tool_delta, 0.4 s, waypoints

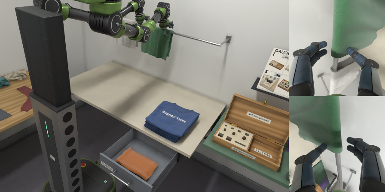R 239 481 1765, 46 59 67, 34 -81 48, 50, tips 0 -34 146, 12 33 147, -12 33 146. L 57 483 1894, 46 59 67, -34 81 -49, 50, tips 0 34 145, 12 -33 146, -12 -33 146. Base. Camera 1854, 4 53 84, 100 -8 0

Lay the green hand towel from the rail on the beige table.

R500500512500500500501t500501499i500500500m500500500 L500500512500500500501t500501500i500500500m500500500
